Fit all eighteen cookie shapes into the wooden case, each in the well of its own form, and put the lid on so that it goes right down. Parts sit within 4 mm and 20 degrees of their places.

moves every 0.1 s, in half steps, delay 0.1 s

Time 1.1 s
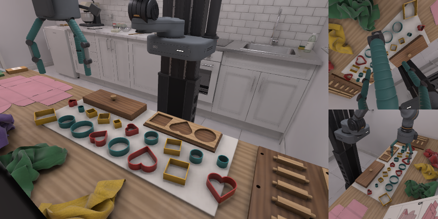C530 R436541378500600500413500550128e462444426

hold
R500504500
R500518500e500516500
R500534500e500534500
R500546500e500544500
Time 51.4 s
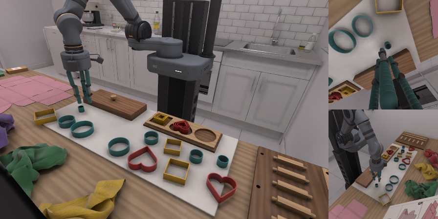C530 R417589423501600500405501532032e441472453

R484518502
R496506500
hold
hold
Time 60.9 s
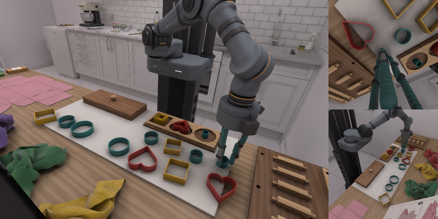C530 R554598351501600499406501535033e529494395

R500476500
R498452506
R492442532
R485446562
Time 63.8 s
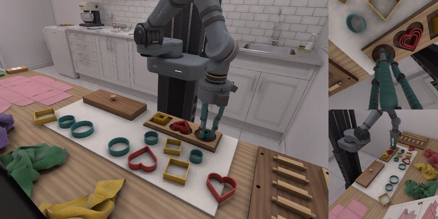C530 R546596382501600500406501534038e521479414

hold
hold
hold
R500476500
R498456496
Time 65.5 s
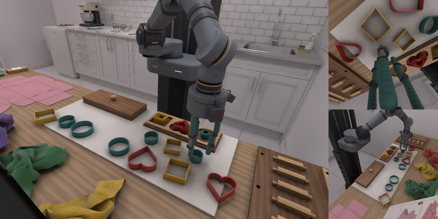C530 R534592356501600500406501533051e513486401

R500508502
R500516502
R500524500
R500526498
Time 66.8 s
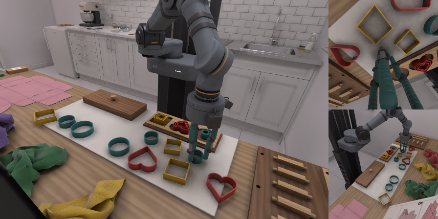C530 R534598356501600499406501533042e514489399

hold
R500498500500500500495
R500478500
R502456504
R512444526
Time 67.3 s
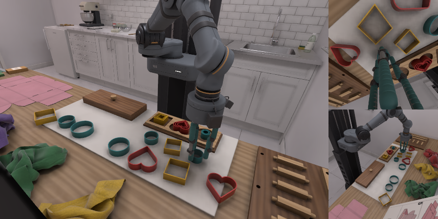C530 R534595356501600499406501533042e513486401

R523444550
R533462570
R539484583
R539500583
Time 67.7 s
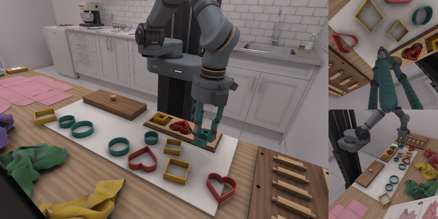C530 R539585367501600498406501533042e515477412

R533506574504502500500
R525514554
R518518534502500498500
R508514516
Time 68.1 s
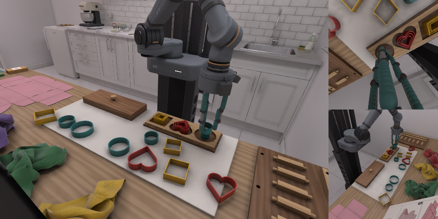C530 R546587381501600500406501534042e518475417

hold
hold
hold
R500504498
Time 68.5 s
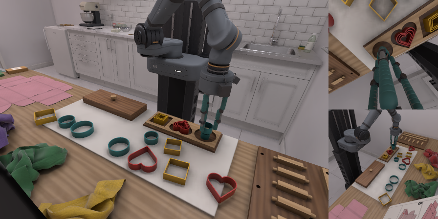C530 R546588382501600500406501533042e518475417

R500510498498500500500
R500518500
R500526502
R500528500
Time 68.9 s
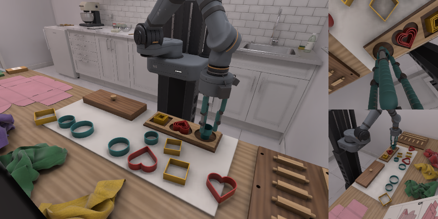C530 R546591382501600499406502533042e519477416

R500524500
R500516500
R500510500500500500510
R500504500500500500507
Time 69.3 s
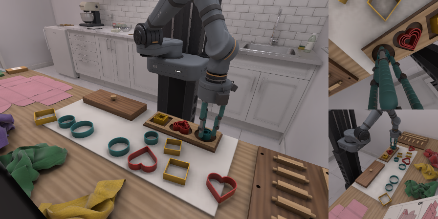C530 R546596382501600499406502534042e520479415

hold
hold
hold
hold
R500474500
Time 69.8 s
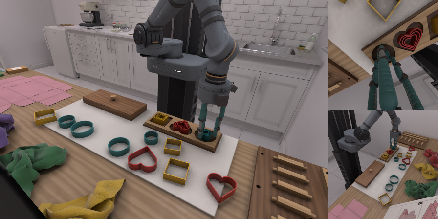C530 R546596382501600499406502534049e520479415

R500448496500502500500
R500448470500514500500
R501466440500530500540
R501484418502548500540
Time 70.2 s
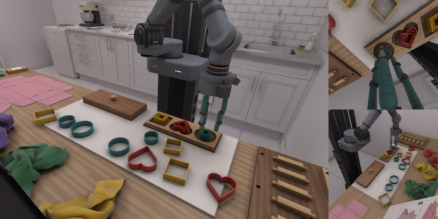C530 R546587378502600499408502540049e518476414

R501494412502562500540
R499498412500568500538
R499500410498568500500
R499502410500568500500
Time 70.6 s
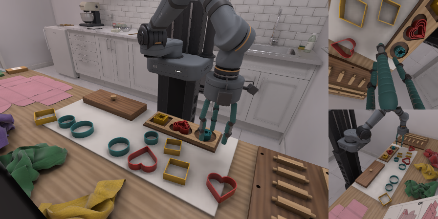C530 R546586360501600500435501576074e521483403

R501502410500568500500
R501504410498570500500
R501506414498570502500
R501514422498568502500
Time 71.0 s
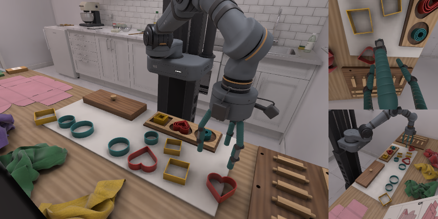C530 R546586341502600500482500598091e525494390

R501524432498566500500
R501530454498556500500
R500530476498542500500
R500520490498524502500
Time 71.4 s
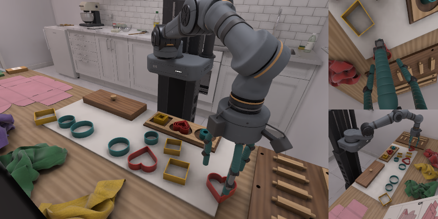C530 R546591329501600501527499596091e528505383

hold
R502500498498500500500
R500500500
hold
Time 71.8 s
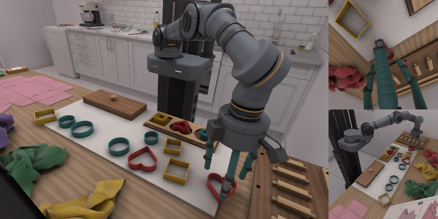C530 R546593328501600500534500594091e528506383

hold
R500508500500498500500
R500516500500498502500
R500524500
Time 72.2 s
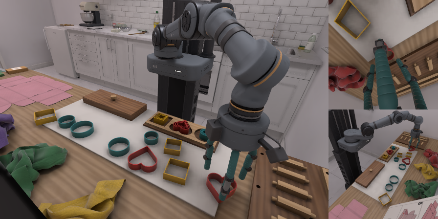C530 R546594328501600500533500594091e528506383

R502524500
R500520500
R500512498498500500488
hold
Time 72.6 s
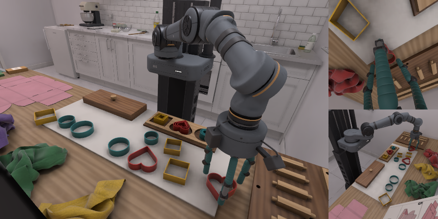C530 R546599328500600499533501594091e528508382

hold
hold
hold
hold
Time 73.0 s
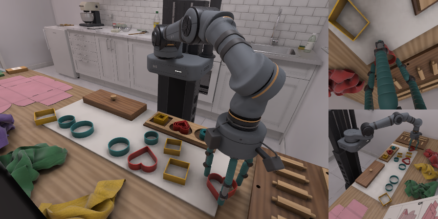C530 R546599328500600499533501594083e528508382

R498500500500500500495
hold
R500496500
R500476500
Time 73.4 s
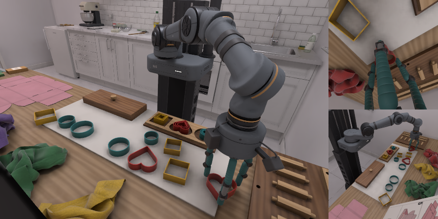C530 R546599328500600499533501594082e528508382

R500454502500498500500
R496446514502488500500
R492452526502476500500e484460520
R487464538500460500500
